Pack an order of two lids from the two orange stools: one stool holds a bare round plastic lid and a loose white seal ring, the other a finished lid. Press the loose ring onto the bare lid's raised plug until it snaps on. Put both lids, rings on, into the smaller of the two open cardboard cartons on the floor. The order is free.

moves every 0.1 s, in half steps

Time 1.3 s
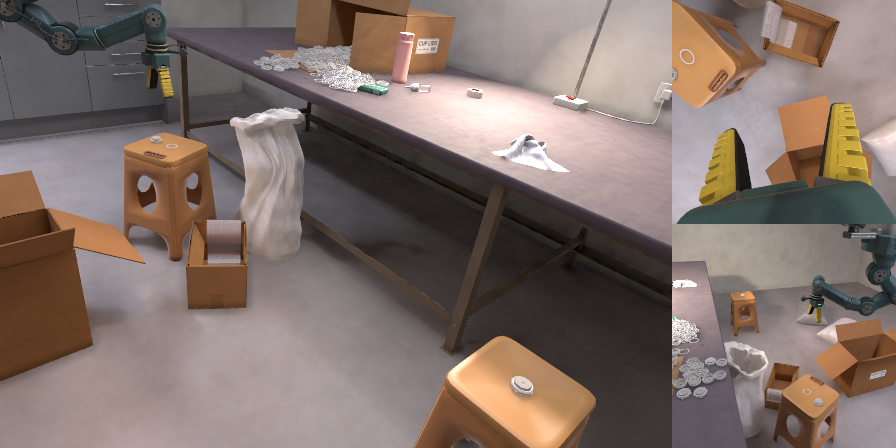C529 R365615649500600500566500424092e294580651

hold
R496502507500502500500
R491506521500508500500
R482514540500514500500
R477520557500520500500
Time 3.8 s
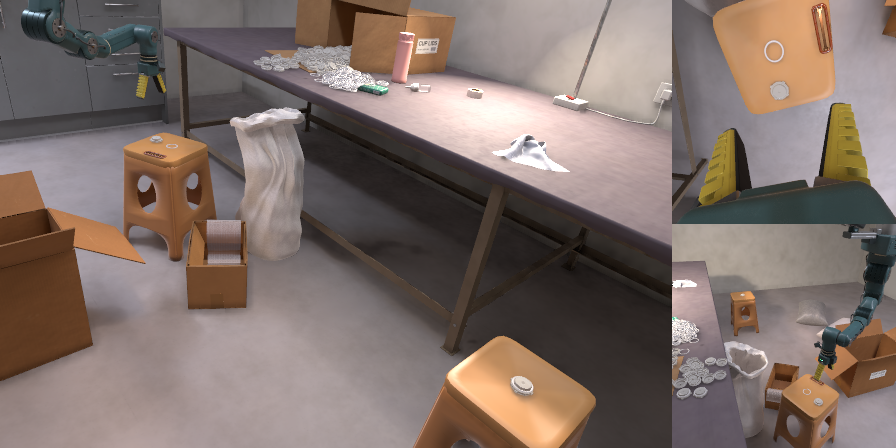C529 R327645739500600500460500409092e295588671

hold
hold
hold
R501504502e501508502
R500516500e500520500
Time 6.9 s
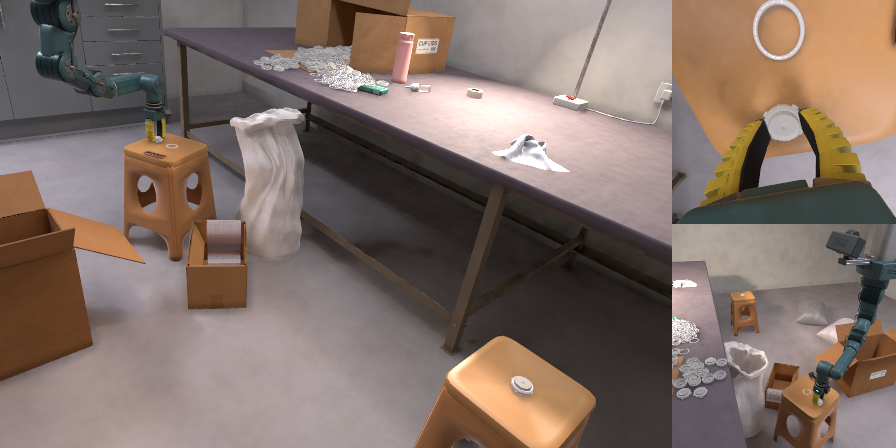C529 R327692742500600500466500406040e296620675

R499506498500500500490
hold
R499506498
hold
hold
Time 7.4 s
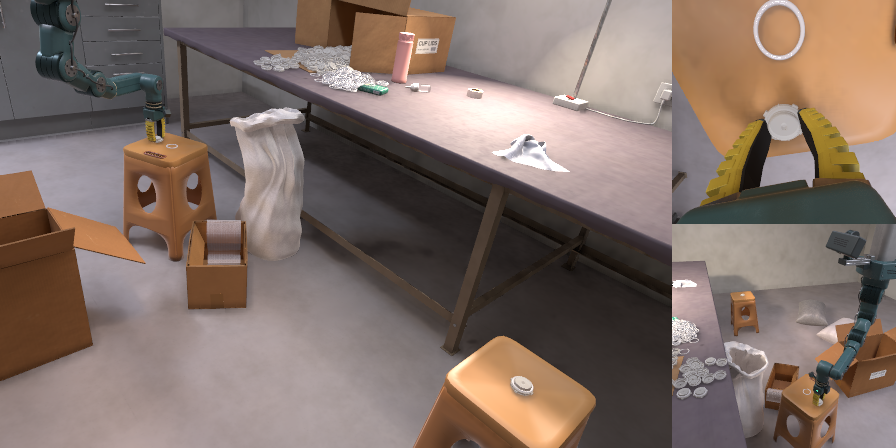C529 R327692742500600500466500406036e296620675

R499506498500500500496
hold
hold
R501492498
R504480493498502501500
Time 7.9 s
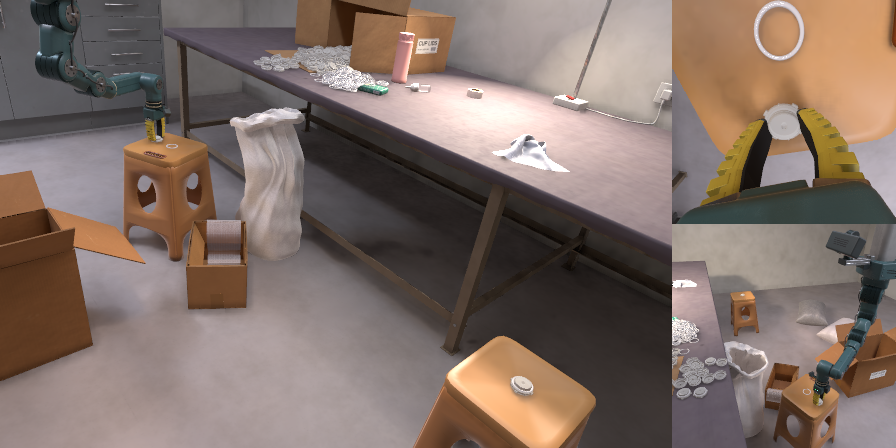C529 R327691742500600500466500406034e296620675

R521480478498506501500
R534488465500510500500
R532500468500508500500
R521510479500504500500
R509508493
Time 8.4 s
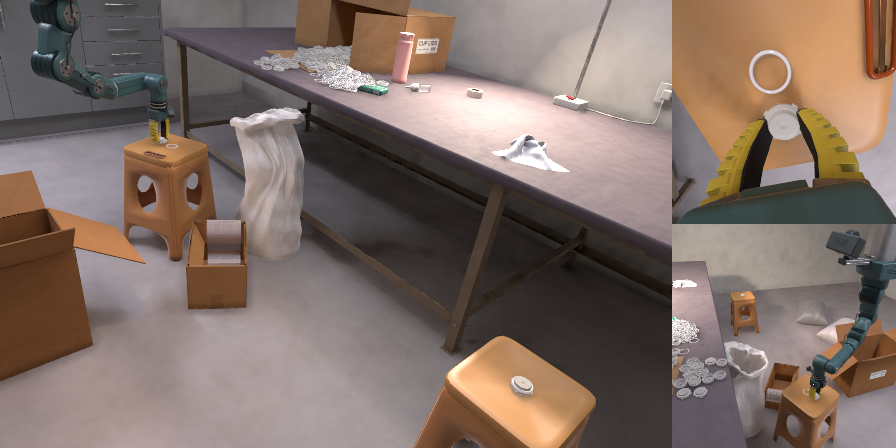C529 R334690736499600500461500408034e297621671

R502502499499502498500
hold
R500500500
R502502499
R505510496
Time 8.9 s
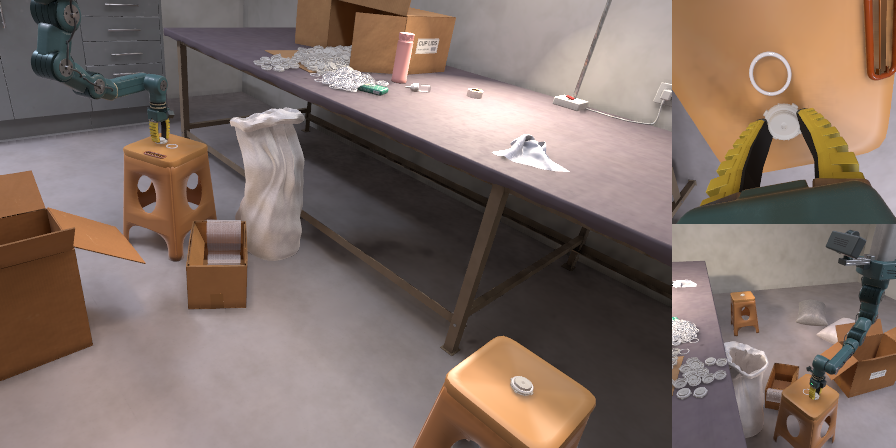C529 R334690736500600500460500408034e297621671

R511516495
R520512490
R526504489
R529504485
R531504483
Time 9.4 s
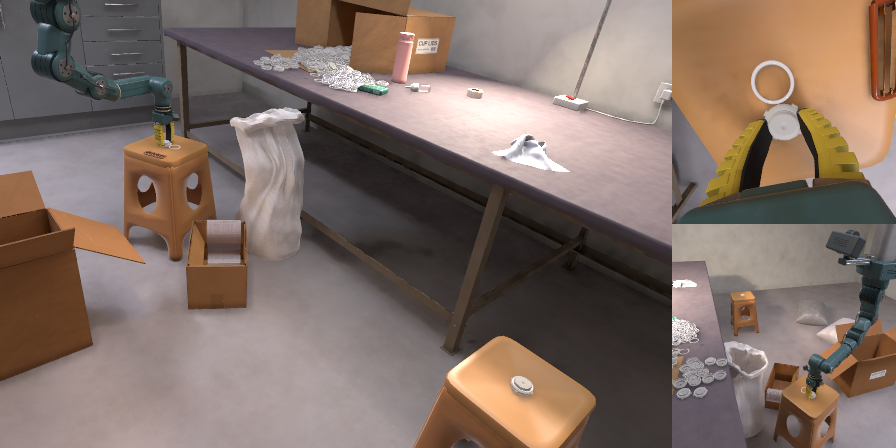C529 R340692733500600500460500408035e299621672

R531504485
R529504485
R527504486
R523504485
R514504490
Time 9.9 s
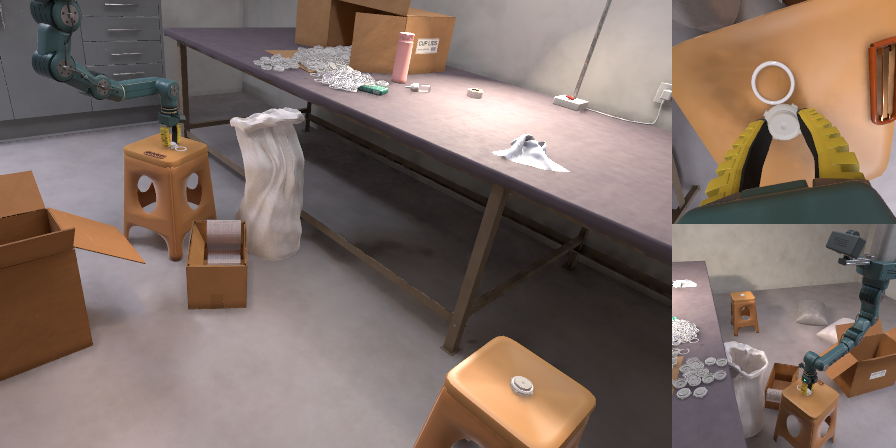C529 R347692730500600500460500408034e301621672

hold
hold
hold
R509504495
R520504490
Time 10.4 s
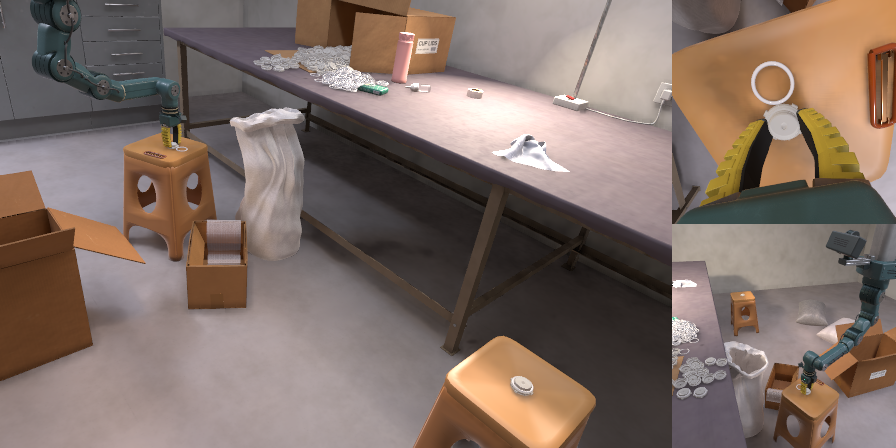C529 R348692730500600500460500408034e301621672

R527504486
R529504484
R527504484
R527504486
R525504487
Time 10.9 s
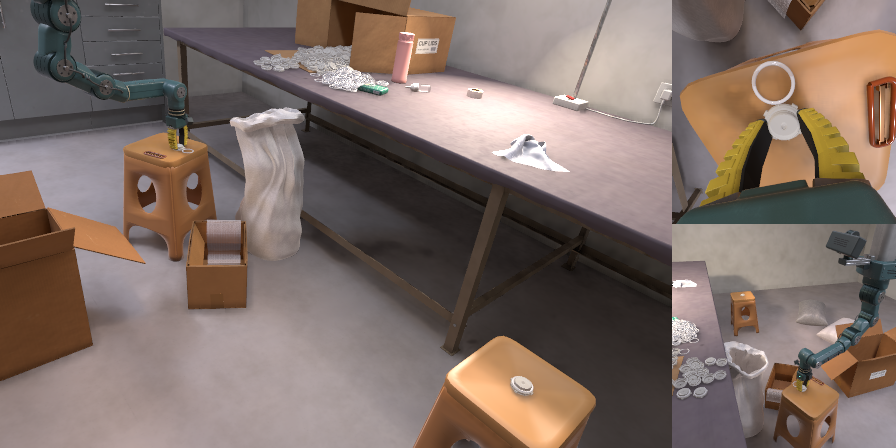C529 R355692726500600500460500408035e304620673

R521504488
R514504492
hold
hold
hold
R505504495
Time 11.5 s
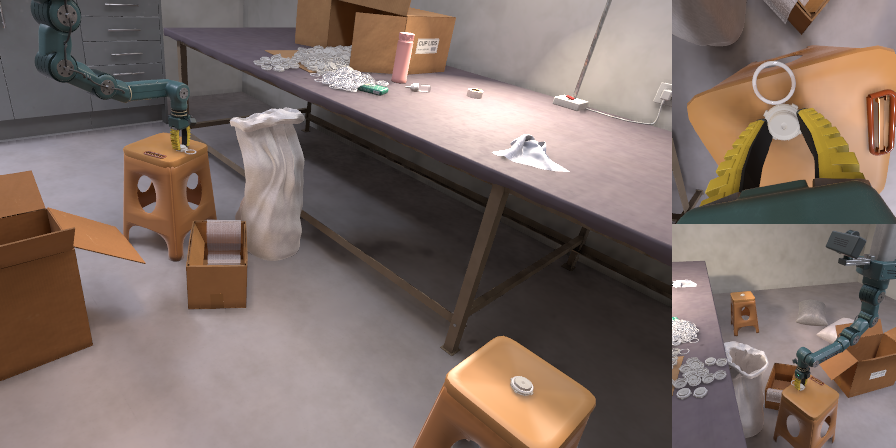C529 R358692725500600500460500408034e306620673

R510504491
R510504491
R503504495
R494504500
R487504504
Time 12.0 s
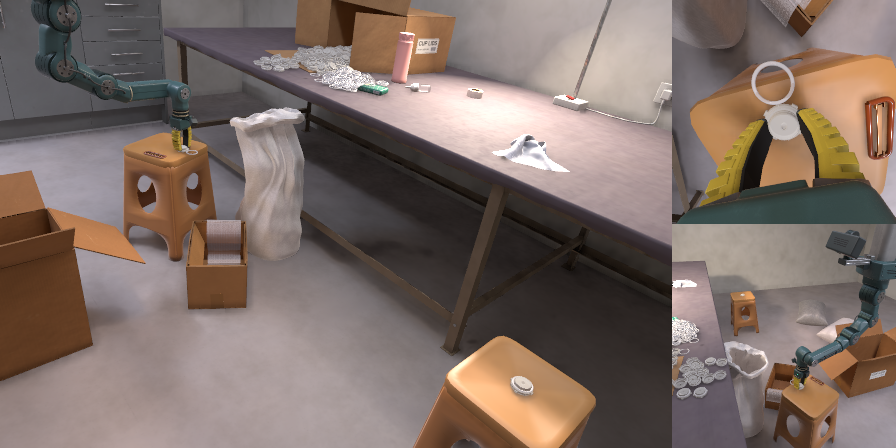C529 R360692724500600500460500408034e306620673

R483504505
R483504505501500502524
R488504503
hold
hold
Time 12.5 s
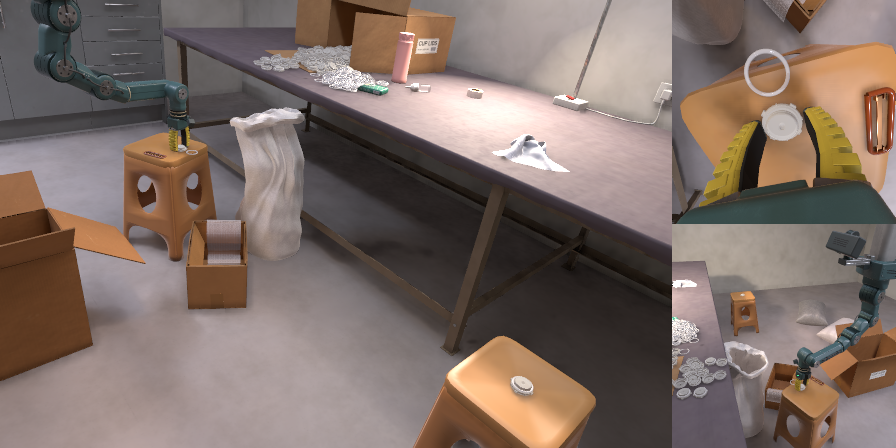C529 R357692725500600500460500408056e305621673

hold
hold
hold
hold
R511500495
R526500489500500500497
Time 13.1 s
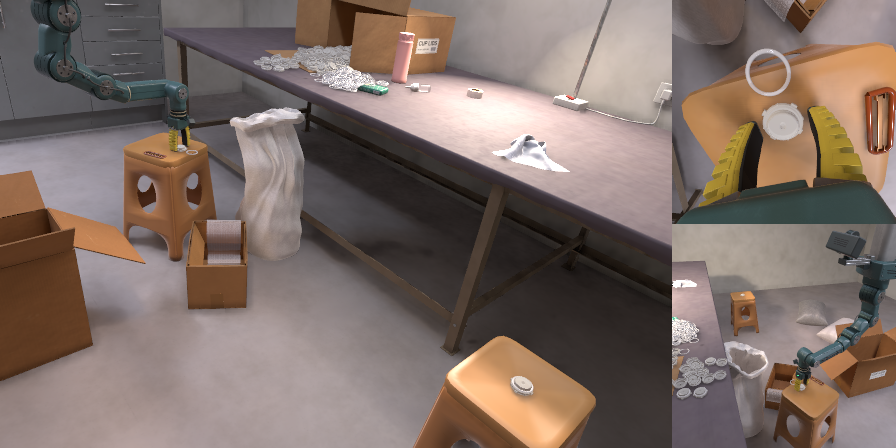C529 R357692724500600500460500408058e305621673

R545500481
R556498478500500500496
R559498475
R556498476
R544498479499500498500
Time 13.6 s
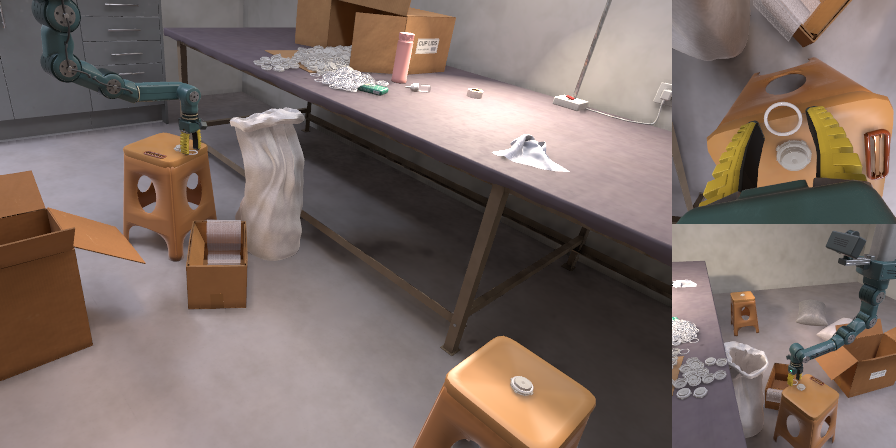C529 R370692719499600500460500408055e312619675

R530500487
R515500494499500498497
hold
hold
hold
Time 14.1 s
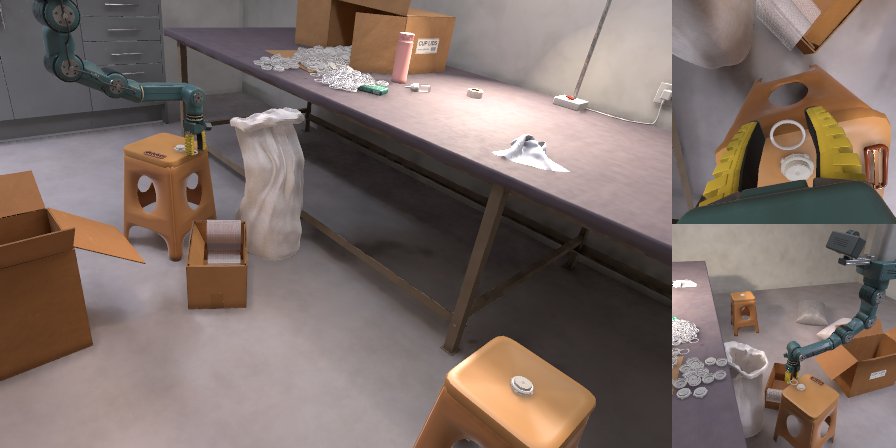C529 R375692717500600500460500408052e315619675

R498506501
R498512501
R500514500
R501510502
R500508500
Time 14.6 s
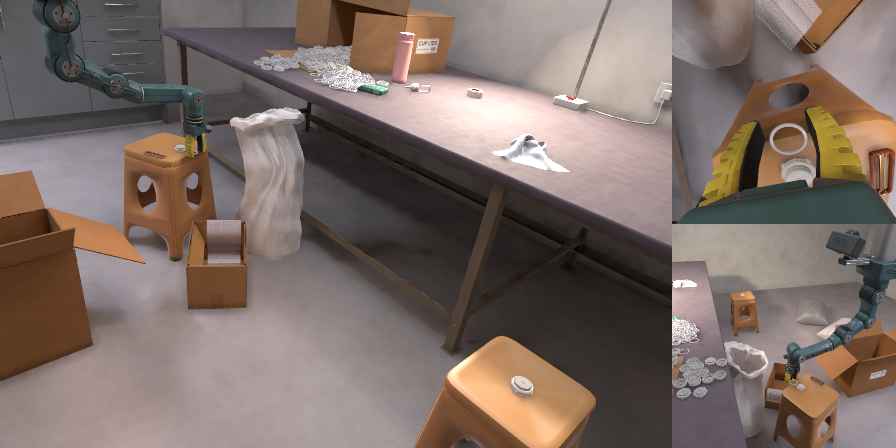C529 R375694717500600500460500408052e315619676

hold
hold
R500498500500500500483
hold
R500500500
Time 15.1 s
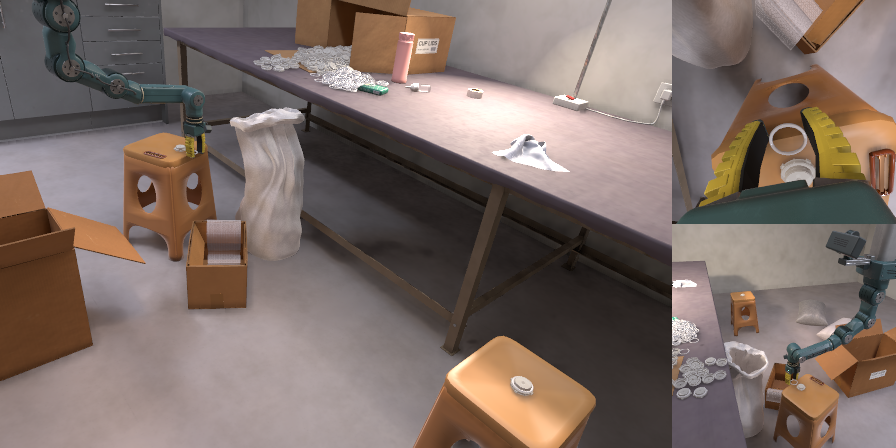C529 R375694717500600500460500408039e315619676

hold
hold
hold
R500490500
R498482501
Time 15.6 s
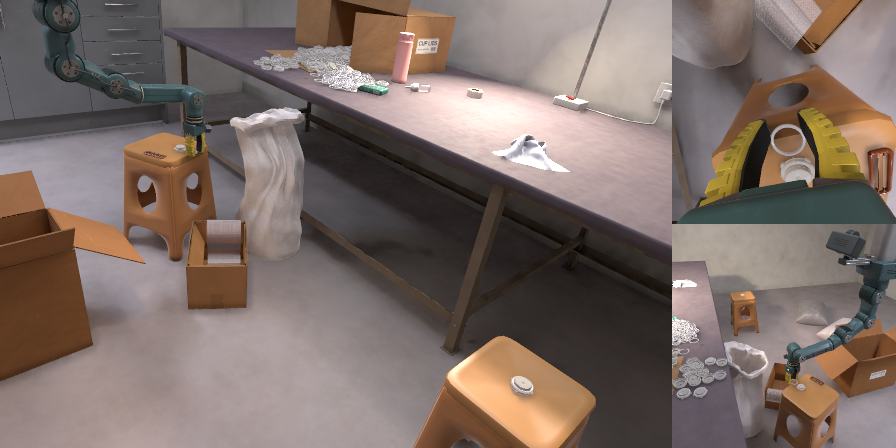C529 R375693717500600500460500408037e315619676

R495478504
R487480506
R486484508
R485490506
R491494505
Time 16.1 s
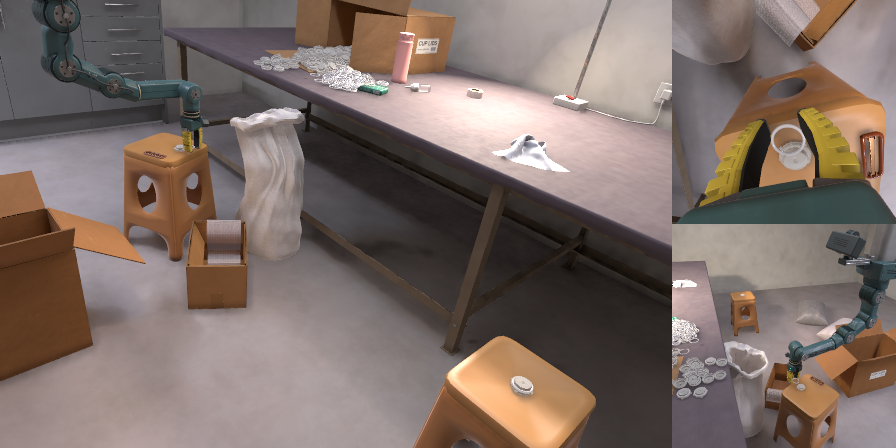C529 R372689718500600500460500408037e312619675

hold
hold
hold
R485502506
R468502513
R455502519
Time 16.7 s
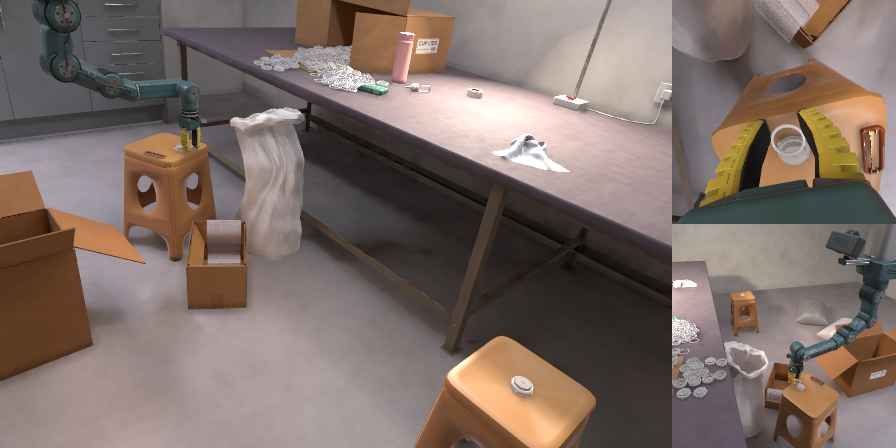C529 R369689720500600500460500408037e310619674

R455502519
R468508513
R485512506
R494510502
hold
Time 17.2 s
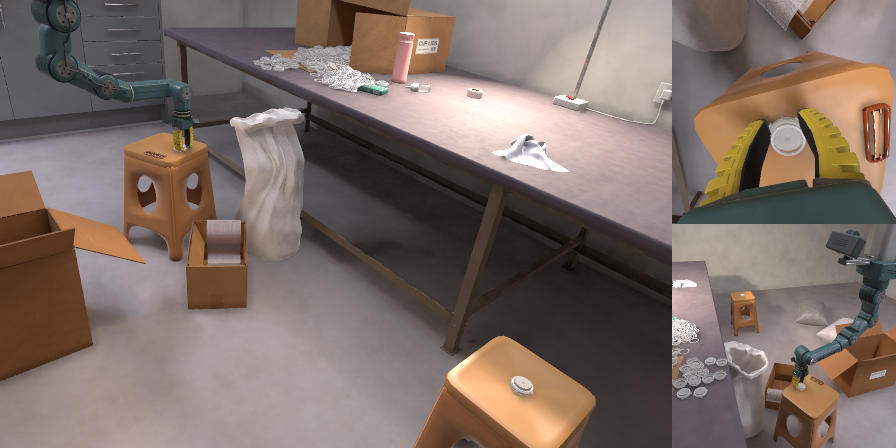C529 R362691723500600500460500408037e307620673

hold
hold
R502500499500500500513
hold
R500500500
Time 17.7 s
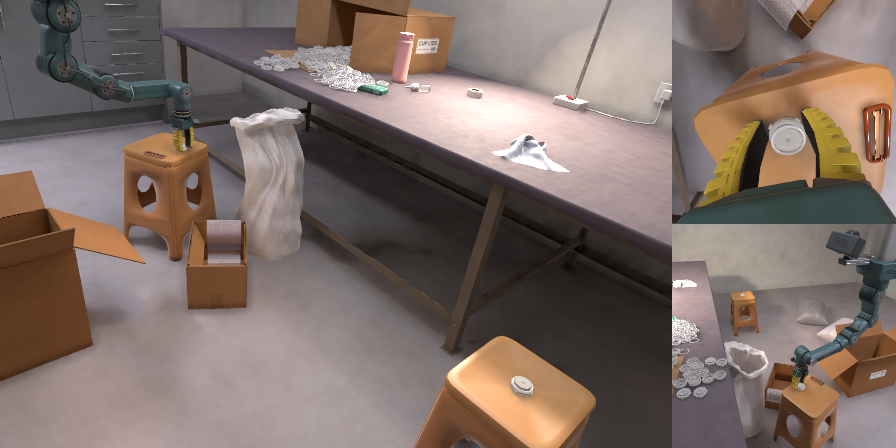C529 R362691723500600500460500408044e307620673

hold
R496494501
R491484505
R486482508
R478488510
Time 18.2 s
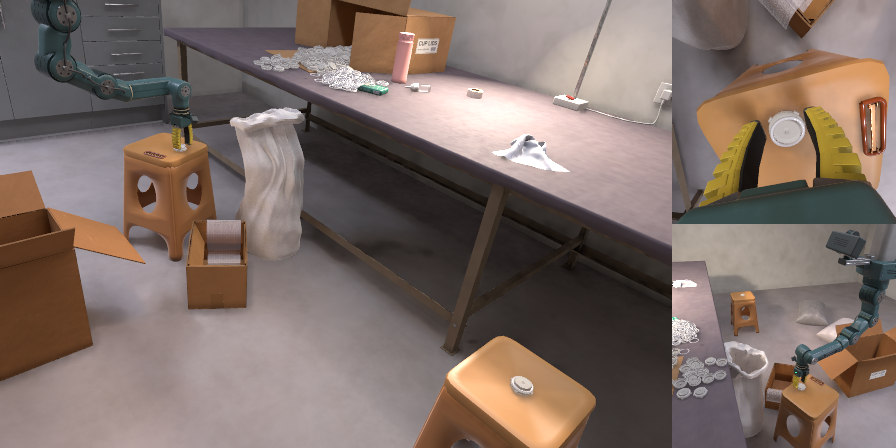C529 R360689724500600500460500408050e306620673

R479494508
R488498503
hold
hold
R500500500501500502483
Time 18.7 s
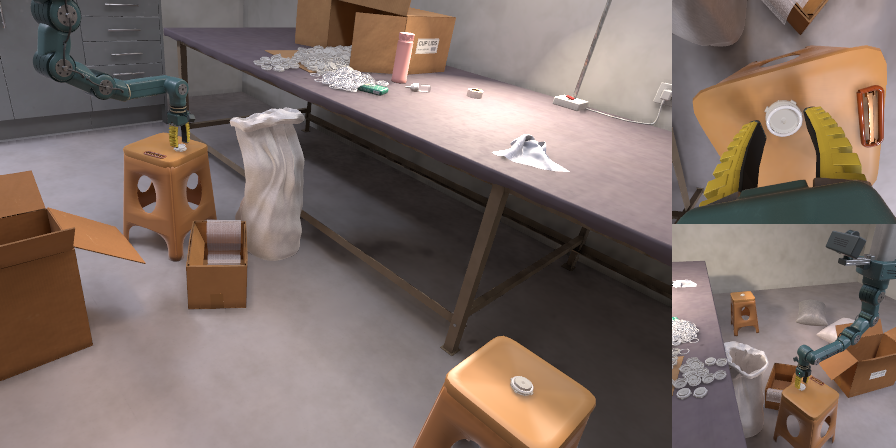C529 R357688725500600500460500408050e305620672

hold
hold
hold
R500500500500502500500
R500500500500512500500
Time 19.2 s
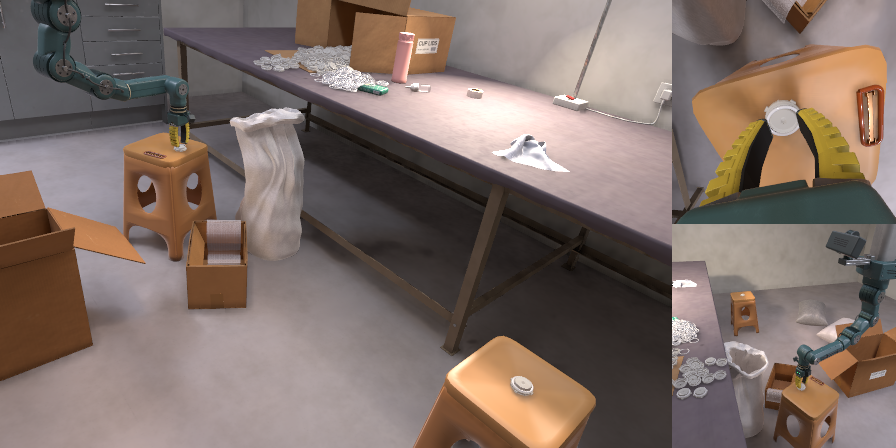C529 R357688725500600500460500408034e305620672

R500500500500524500500
R500500500500528500500
R500502500500526500500
R499508502500518500500
R499512502
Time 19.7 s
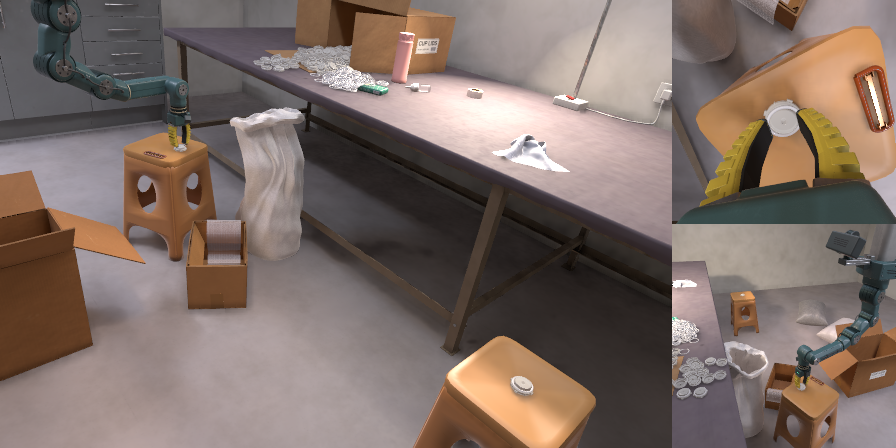C529 R357689725500600500441500419034e305620672

R499512502
R501512502
R500512500
R498514499
R498516499
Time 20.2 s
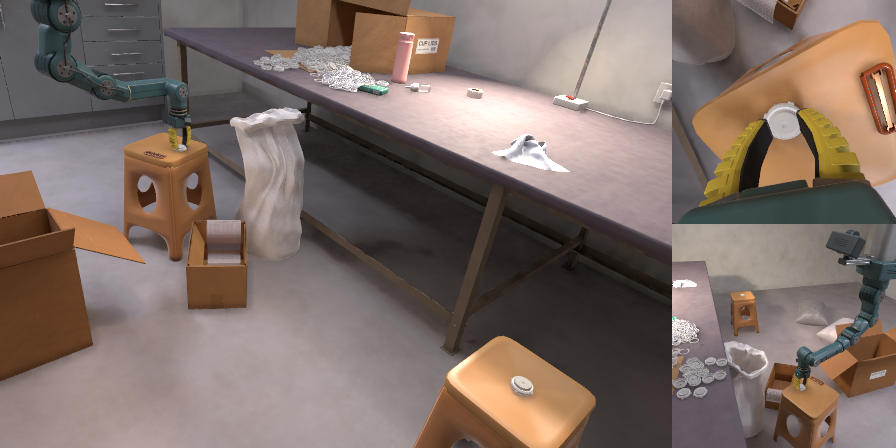C529 R357691725500600500441500419035e305621673

R498520499
R498524499
R498526499
hold
R497526497
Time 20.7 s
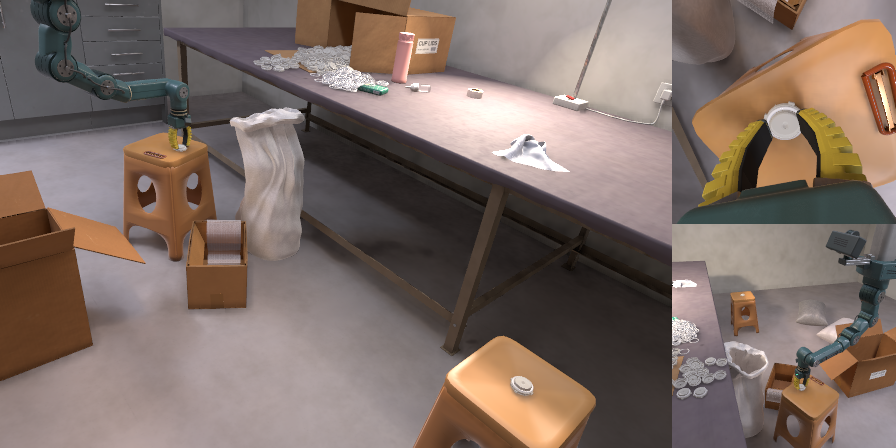C529 R357691725500600500441500419036e305620673

hold
hold
R498518499
R498508499
R500502500
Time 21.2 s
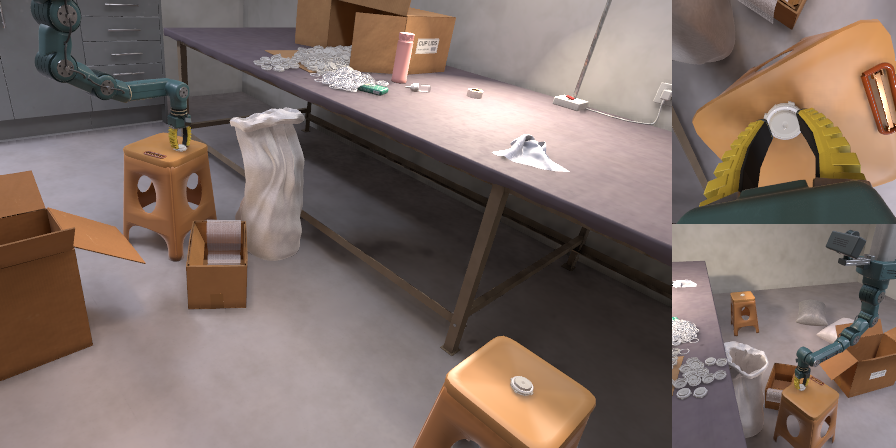C529 R357691725500600500441500419035e305621673

R500496500499500498520
R501494502
hold
hold
R500500500500498500500
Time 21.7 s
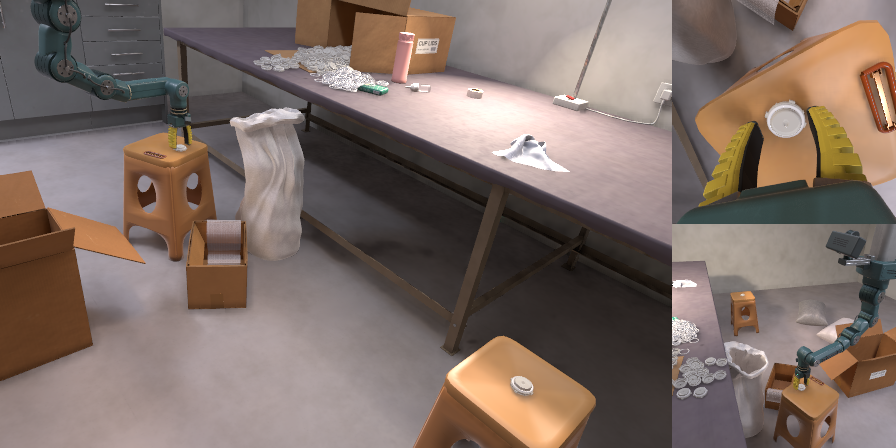C529 R357690726500600500441500419057e305620673

R500502500500494500500
R500506500500492500500
R500506500500490500500
R500506500500488500500
R500506500500486500500
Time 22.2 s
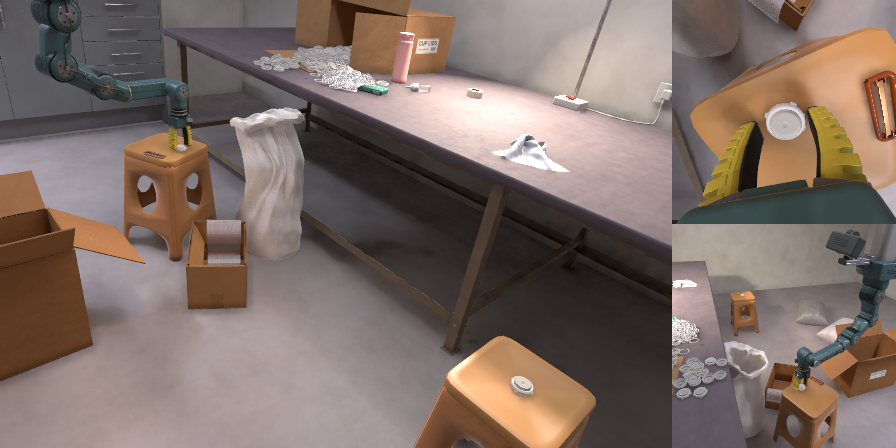C529 R357691726500600500449500414057e305621673

R500506500500488500500
R500506500500488500500
R500506500500488500500
R500504500500488500500
R500504500500490500500
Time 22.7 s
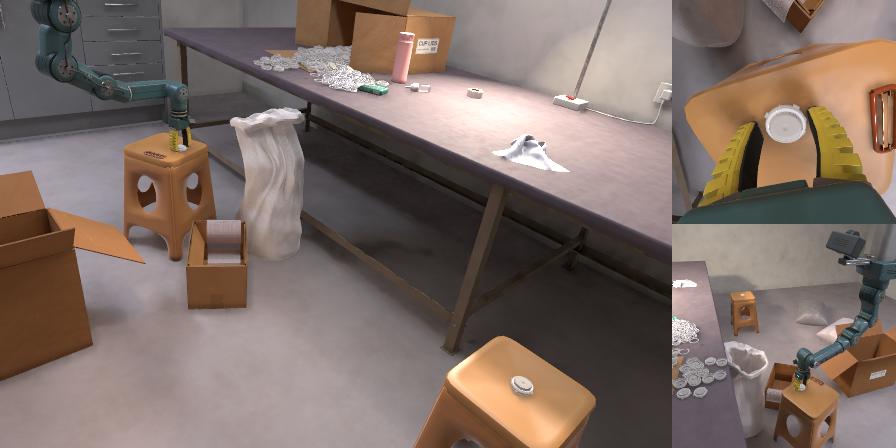C529 R357692726500600500458500409057e305621673

hold
hold
hold
R500500500500500500480
hold
hold
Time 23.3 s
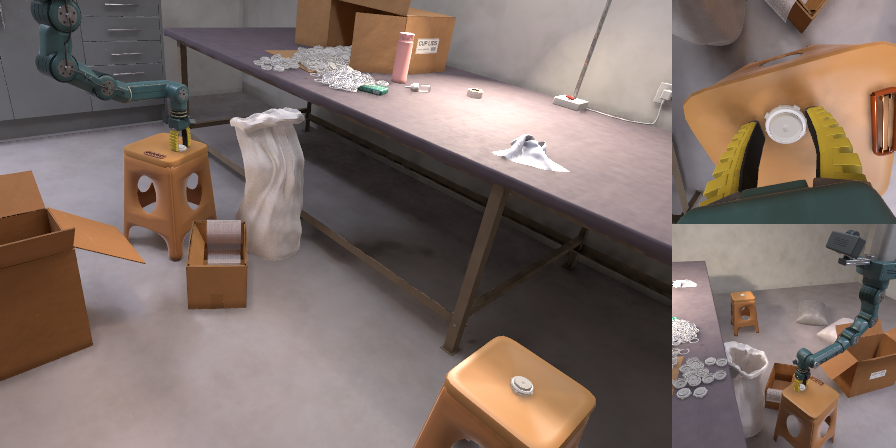C529 R357693726500600500460500408048e305621673

hold
hold
hold
hold
hold
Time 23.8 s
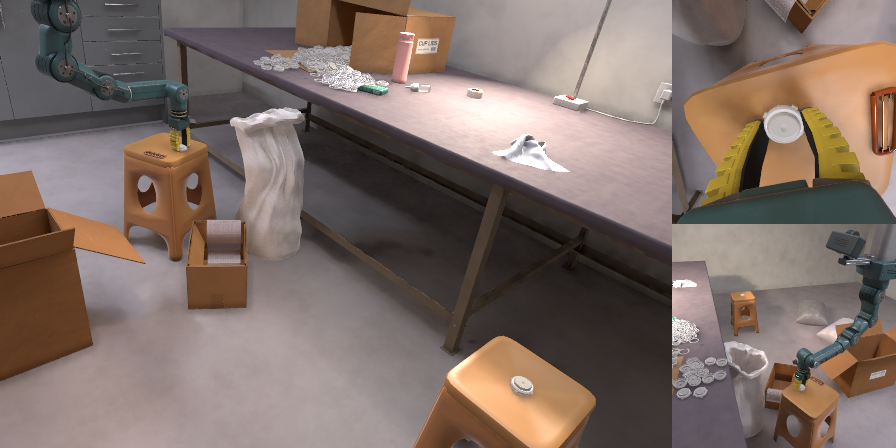C529 R357693726500600500460500408042e305621673

R499488498
R499474498
R500458500
R501450502
R501454502
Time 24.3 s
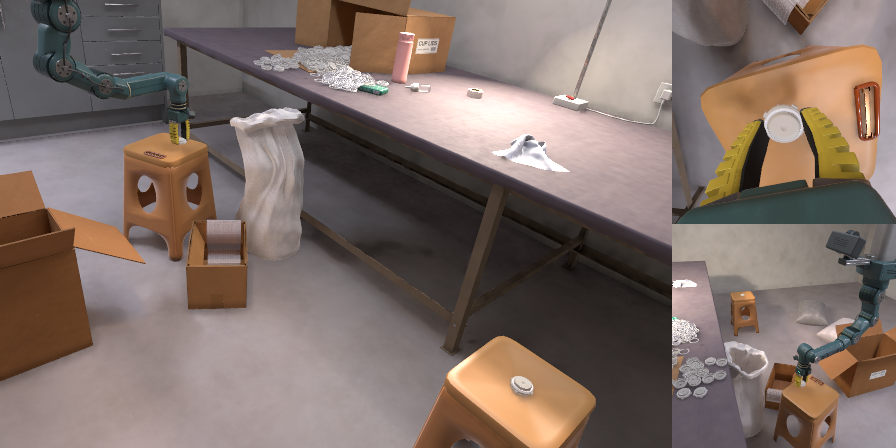C529 R357683726501600500460500408041e305620672

R500468500
R500484500
hold
hold
hold
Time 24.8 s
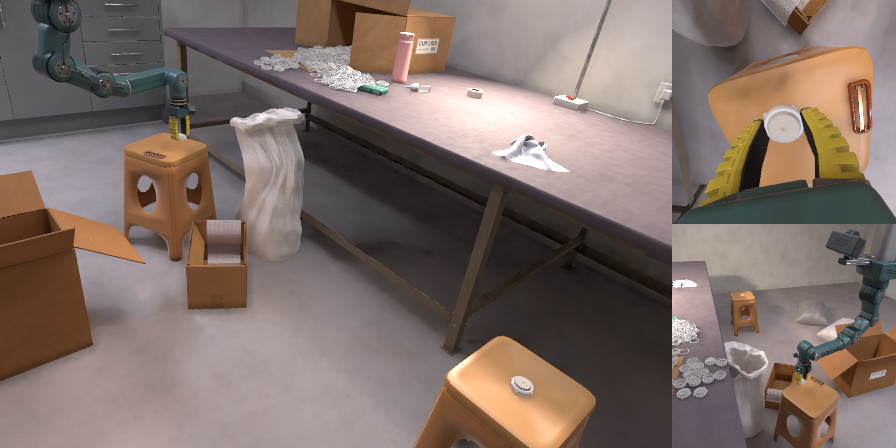C529 R357680726500600500460500408041e305619672

R497500488500504500500
R491500476500512500500
R484500459500520500500
R480500445500526500500
R477498434500532500500
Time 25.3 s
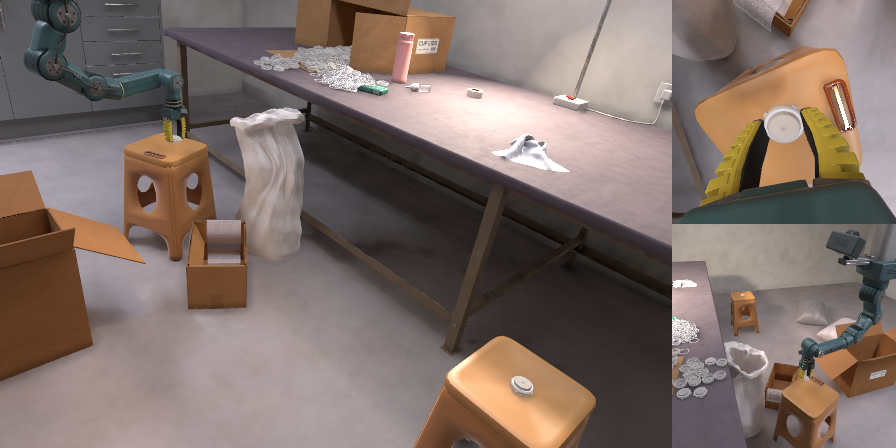C529 R354680716501600500446501416041e301620665

R473498429501536502500
R475500432499534502500
R480500443498530501500
R487498460500522500500
R490500474500514500500
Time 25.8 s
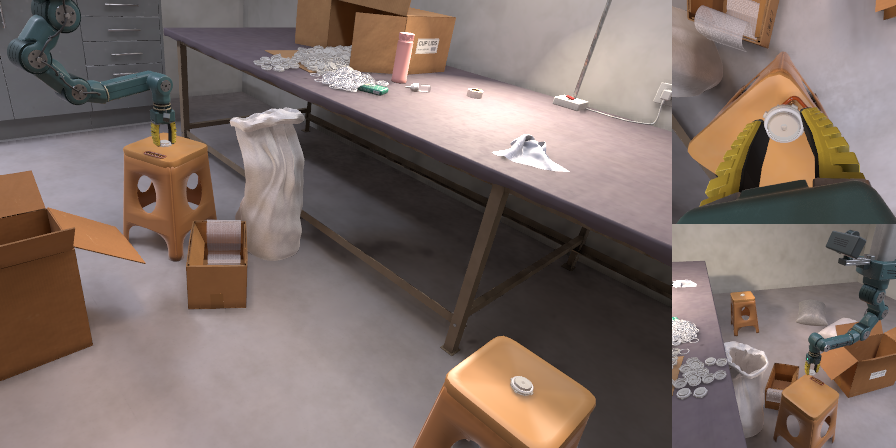C529 R348680701500600501426500433041e292621652

R494500487
R499500496498502501500
Re500486500
hold
hold
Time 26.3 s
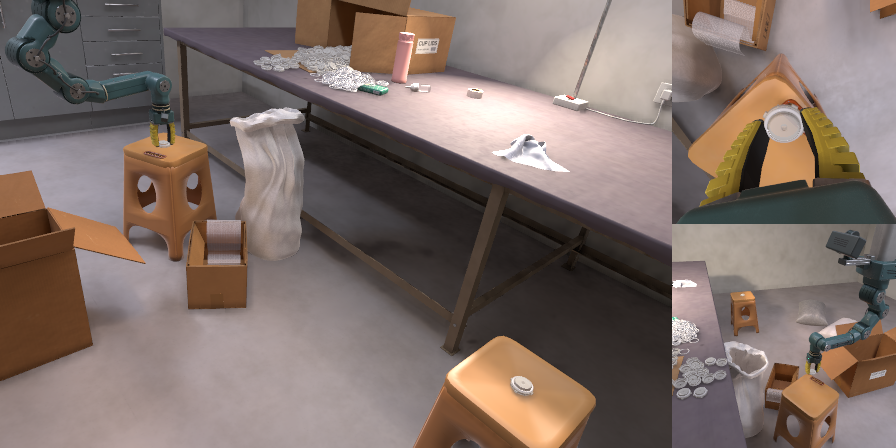C529 R348680700500600500424500435041e291620651

hold
B500495500
B500485500
B500474500
B500464500
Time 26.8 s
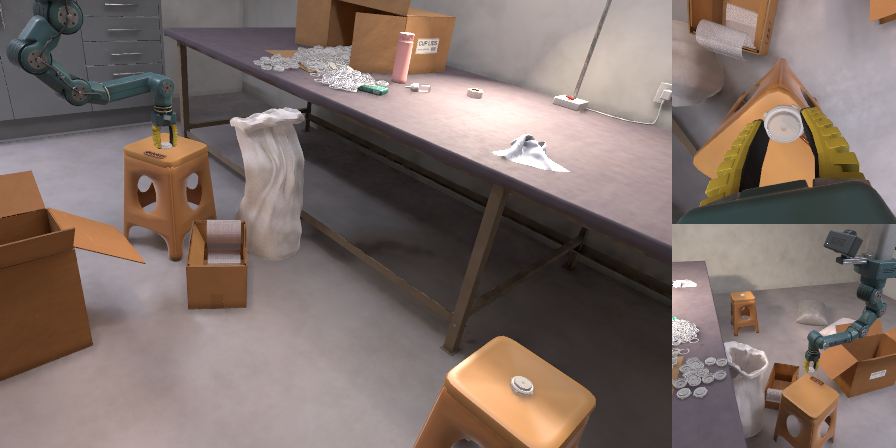C529 R351680696500600500424500435041e295620647

B500455500
B500447500
B500441500
B500436500
B500433500
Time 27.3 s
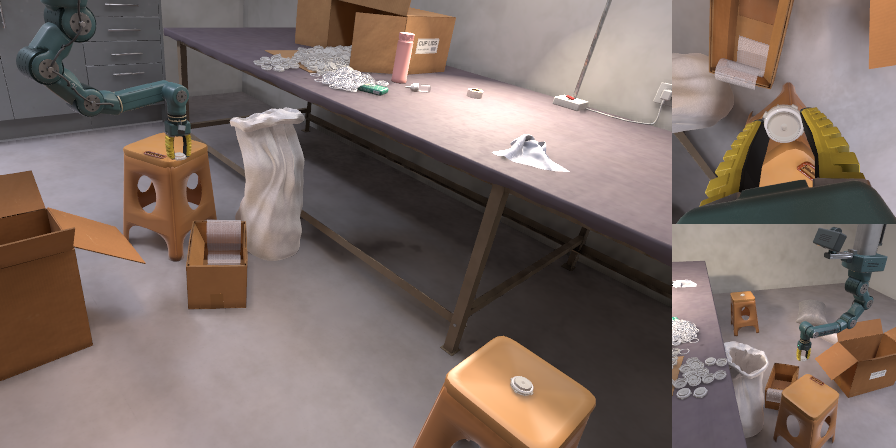C529 R373680671500600500424500435041e314620626

B500431500
B500432500
B499434500
B499437500
B500442500
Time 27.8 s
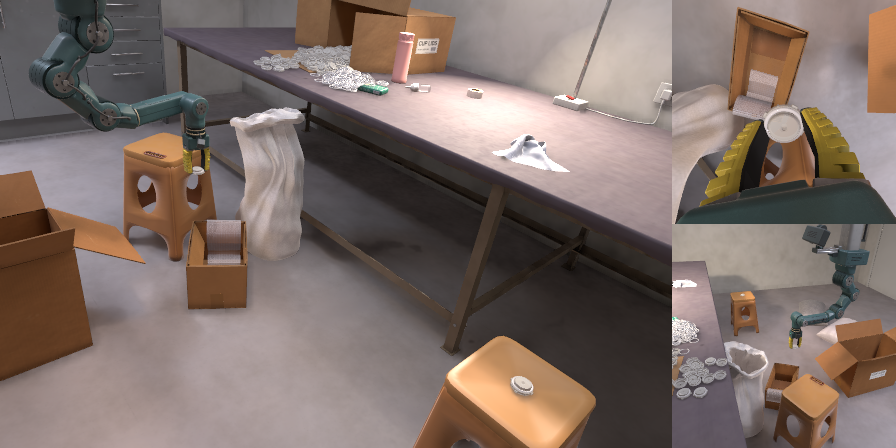C529 R396680644500600500424500435041e337620598

B501448500
B500456500
B499466500
R494500502 B500476500
B501486500
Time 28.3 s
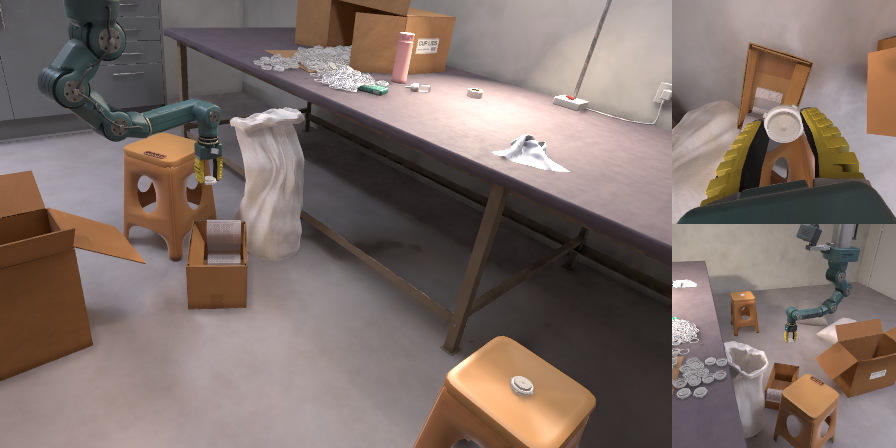C529 R408680630500600500424499435041e352620582

hold
hold
hold
hold
hold
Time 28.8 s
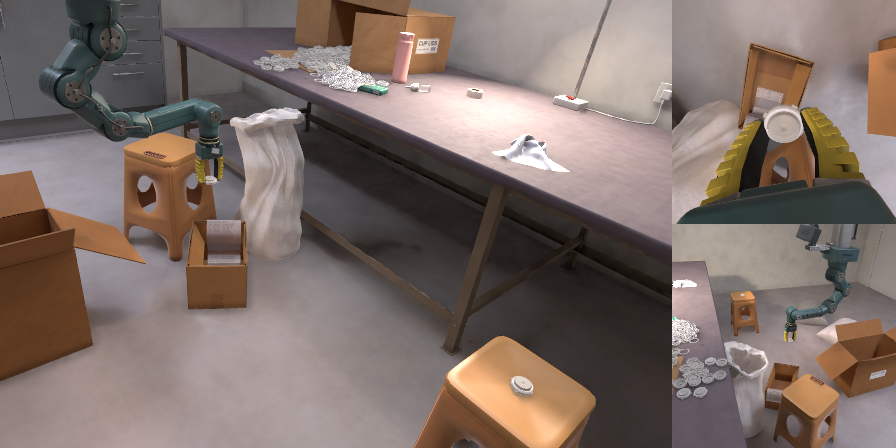C529 R409680630500600500424500435041e352620581

hold
hold
R500508500499494498500
R500518500498488499500
R498530499498480499500
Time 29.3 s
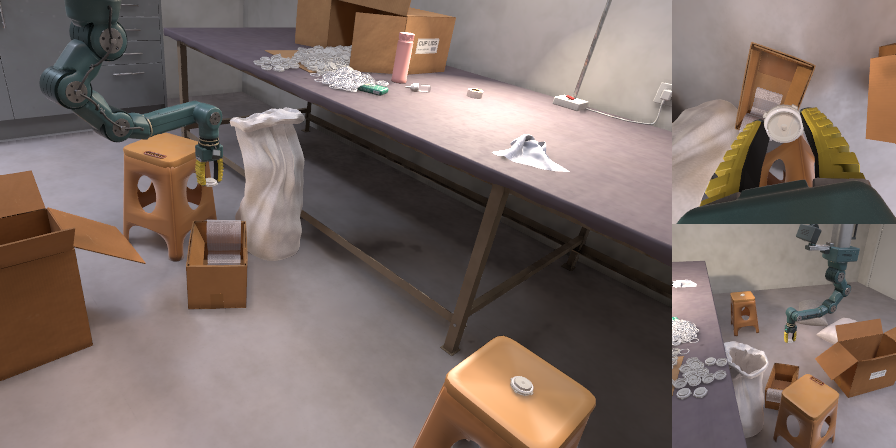C529 R409682630500600499428499430041e352620581

R500540500497474497500
R499552498496468493500
R499556498496464493500
R498558499496462493500
R498558501496462493500
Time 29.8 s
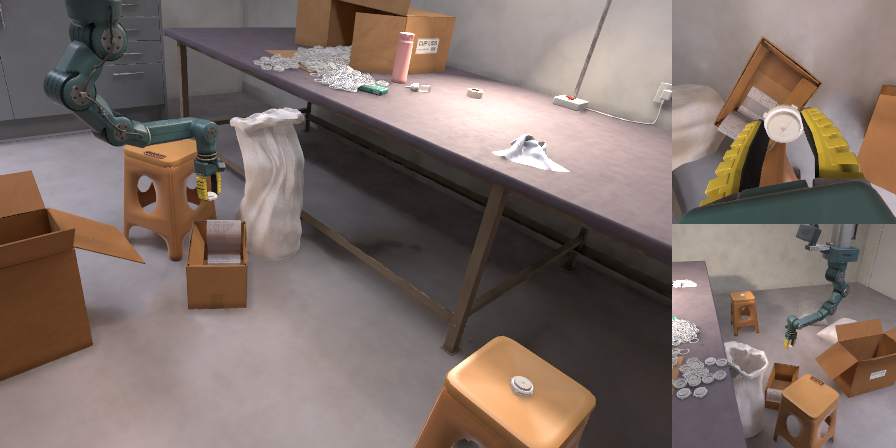C529 R409695629506600496451499413041e352623581

R498560499498462492500
R499558498498462492500
R498558499498462492500
R498558501500462492500
R498558499500464492500
